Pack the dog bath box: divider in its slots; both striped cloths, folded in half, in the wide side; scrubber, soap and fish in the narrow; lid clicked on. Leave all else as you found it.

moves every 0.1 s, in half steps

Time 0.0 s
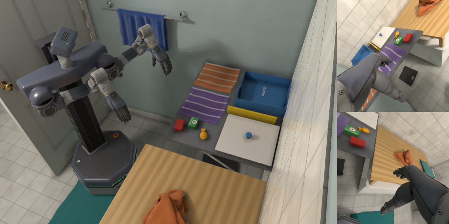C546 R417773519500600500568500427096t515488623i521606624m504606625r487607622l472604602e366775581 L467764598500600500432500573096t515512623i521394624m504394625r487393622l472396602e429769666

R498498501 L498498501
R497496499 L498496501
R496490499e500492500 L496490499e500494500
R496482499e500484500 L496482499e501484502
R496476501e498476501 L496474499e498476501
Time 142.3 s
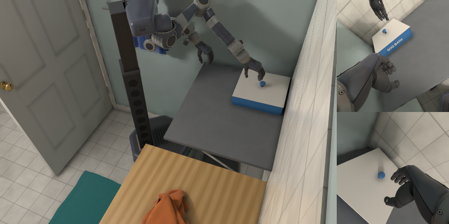C546 R602769576503600501599497485053t515513625i521581625m504580626r488581622l473583609e529683628 L537783632503600491412507547026t515474624i521432625m504432625r487432622l473430609e450768675

hold
hold
hold
hold
hold
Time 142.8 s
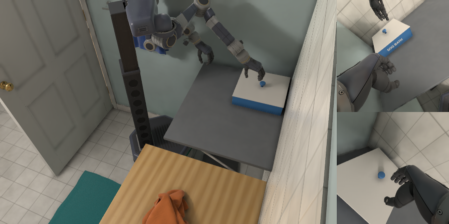C546 R602769576503600501599497485053t515513625i521581625m504580626r488581622l473583609e529683628 L537783632503600491412507547026t515474624i521432625m504432625r487432622l473430609e450768675

done
